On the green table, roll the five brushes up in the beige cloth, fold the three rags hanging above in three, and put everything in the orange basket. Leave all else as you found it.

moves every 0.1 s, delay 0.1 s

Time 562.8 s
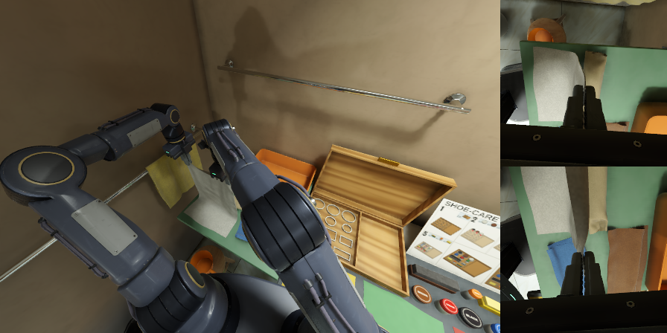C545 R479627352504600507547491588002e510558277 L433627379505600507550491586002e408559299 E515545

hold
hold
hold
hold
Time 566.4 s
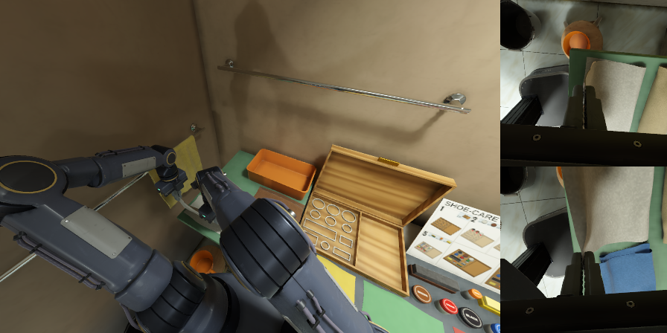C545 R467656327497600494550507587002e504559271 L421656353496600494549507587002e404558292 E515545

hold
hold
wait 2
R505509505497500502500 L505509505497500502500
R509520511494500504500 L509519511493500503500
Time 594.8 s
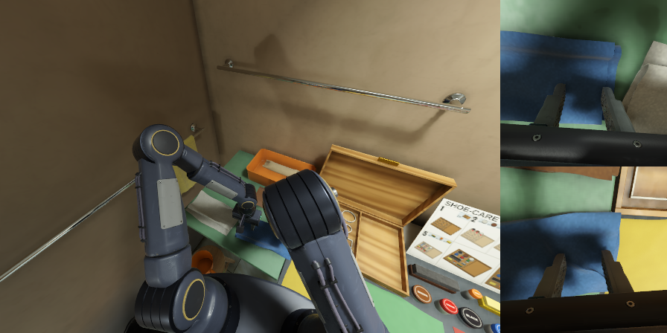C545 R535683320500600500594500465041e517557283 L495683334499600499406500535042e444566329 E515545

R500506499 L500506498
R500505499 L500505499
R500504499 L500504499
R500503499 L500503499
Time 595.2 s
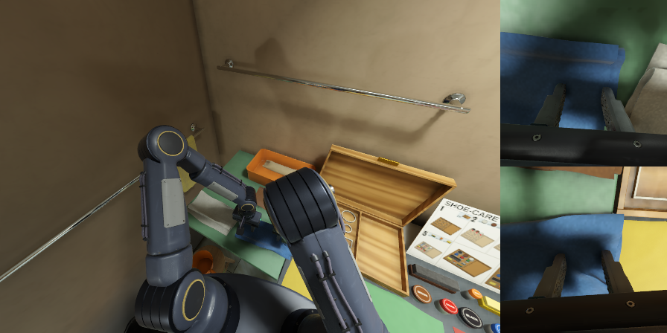C545 R535686320500600500594500465042e517559286 L495686334499600499406500535042e445567330 E515545

R500504499 L500504500
hold
hold
R499504500500500501494 L502504499500500499494
R497504500 L503504498
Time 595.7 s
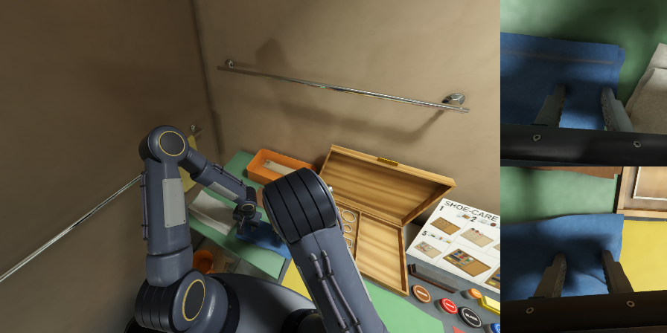C545 R535686320501600500594499465042e517559286 L495686335499600500406499535042e446567331 E515545

R496504501 L504504498
R495504501500500501494 L505504498
R495504501 L505504497499500499494
R495504500500500501494 L505504497
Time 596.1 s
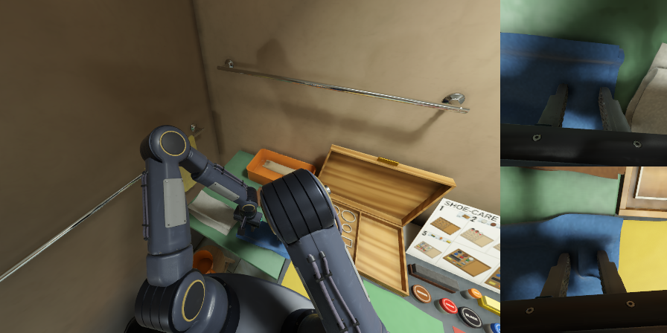C545 R534686321501600500594499465031e516559286 L496686335499600500406499535036e447567331 E515545

R495504500501500502500 L505504497499500498494
R496504500501500503494 L505504497499500497500
R496504500501500504500 L505504497499500497494
R496504501501500503494 L505504497499500497500e495506504
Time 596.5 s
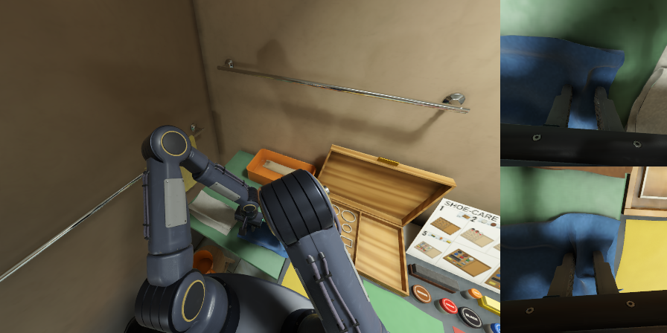C545 R533686321500600500594500465021e516559286 L498686334500600500406500535026e447568331 E515545

R496504500 L503504497499500498494e495506504
R497504500501500502496 Le497505504
L502504498499500499497
hold
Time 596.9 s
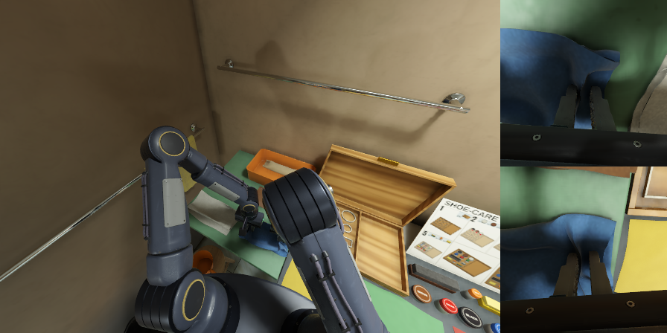C545 R532686321498600501594502465012e517559286 L499686334502600499406502535015e446568332 E515545

hold
R497504500501499503496 L503504497498500497496
R495504501502499505500 L505504497498500495500
R496504500501500504497 L504504497499500496497
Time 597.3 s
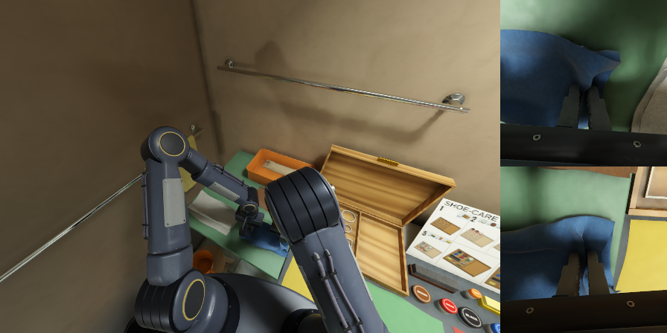C545 R532686322497600501594503465009e519558287 L499686334503600498406503535009e445569332 E515545

L502504498
R499504499500500501503
hold
hold
R500504499500500501497 L501504498499500500508
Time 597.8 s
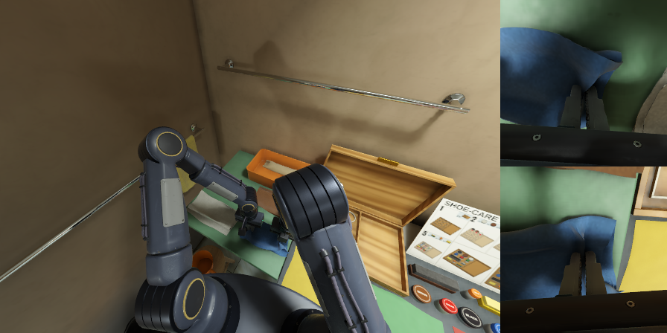C545 R531686322494600502594506465005e521558287 L500686333506600498406506535005e444569332 E515545

hold
hold
R500504499500500500509
R499503499501500501500 L501502498499500498500
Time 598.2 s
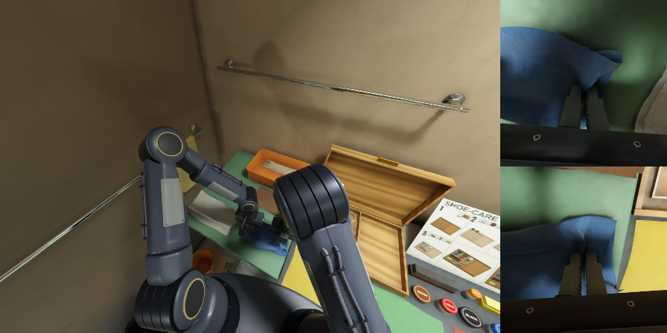C545 R531686322494600502594507465004e521558287 L500686333506600498406506535006e444569332 E515545

R499500499501500503500 L502500498499500497500
L502500498
hold
R500500498
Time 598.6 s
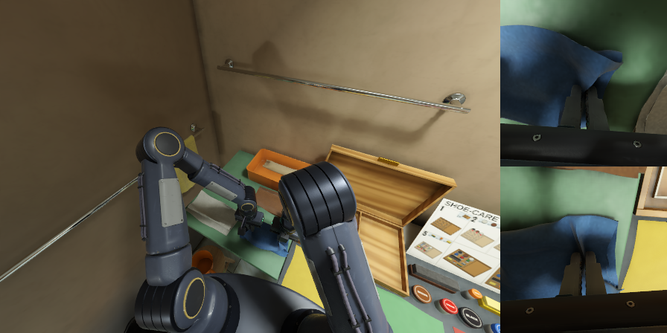C545 R530685322492600503593509466004e523557287 L500685333508600497407509535005e443569331 E515545

hold
R500500499 L500499499
hold
hold
L501500499500500500490
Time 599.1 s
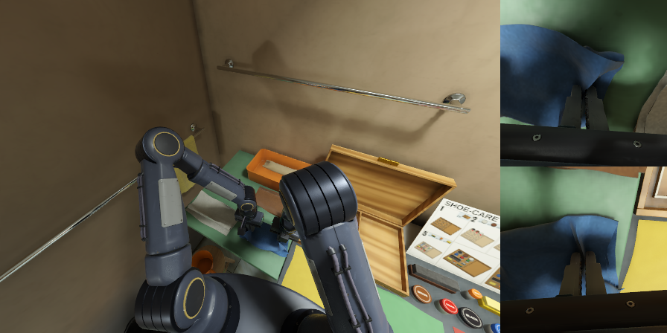C545 R530685322491600503593509466004e523557287 L500685333508600497407509535004e442569331 E515545

hold
R501500499500500500497 L500500499500500500506
L500500499500500500506
hold
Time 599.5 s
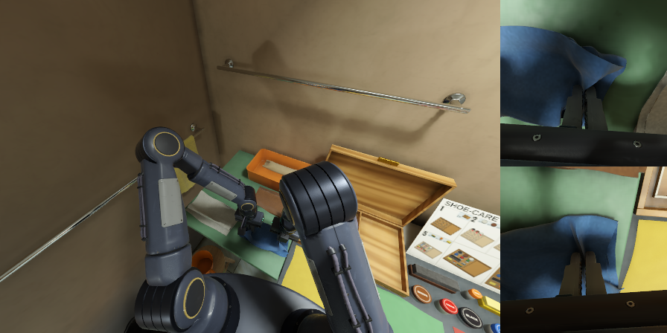C545 R530685322491600503593509466004e523557287 L500685333508600497407509535003e442569331 E515545

R500500499500500500506 L500501499500500500506
R500500499500500500506
hold
hold
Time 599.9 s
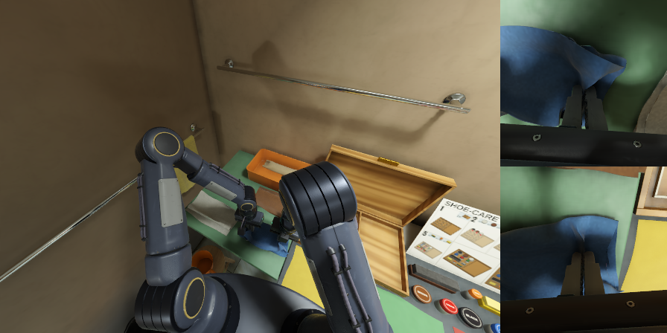C545 R530685322492600503593509466002e523557287 L500685333508600497407509534003e442569331 E515545

hold
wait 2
R499496499501500502500 L501498498500500499500
R498492500502500503500 L502495497499500497500
R498490500502500504500 L502493497499500496500
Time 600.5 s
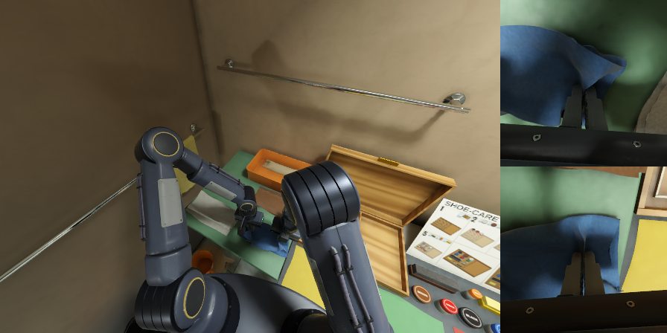C545 R530684322490599503593511466002e524556287 L500685332509599496407510534003e442569331 E515545

R497491499502500504500 L502492497499500495500
R497490500502500505500 L503491497499501495500
R497490500502501505500 L503491498498500495500
R498490500502501505500 L503490498498500496500
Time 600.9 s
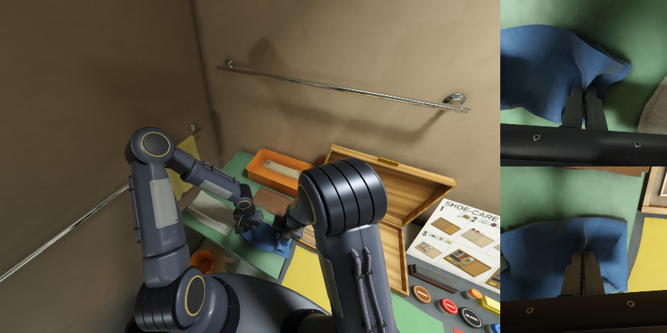C545 R529680322484598506592518466002e530552285 L501681332516599494408517535003e438568329 E515545

R497489500502500504500 L504490498498500496500
R497489500501500504500 L504489497498501495500
R497489500501500505500 L504488498499501495500
R497489501502500505500 L504488498499500496500
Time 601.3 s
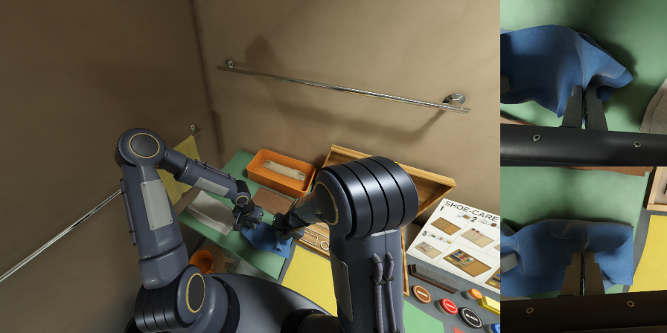C545 R528676322478597508591524466002e535549283 L502677331523597491409524535003e432568327 E515545

R497489501502500504500 L505488498498500496500
R498493500 L503493498
R499497499500500501500 L501497499
hold
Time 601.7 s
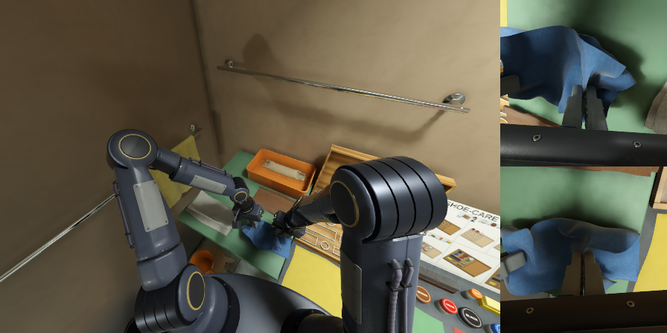C545 R526673323473596510590529466002e539547281 L504673331527596490411529534003e429567325 E515545

hold
hold
hold
R502506498500500497500 L499505500
R504512497499500495500 L497511501501500501500
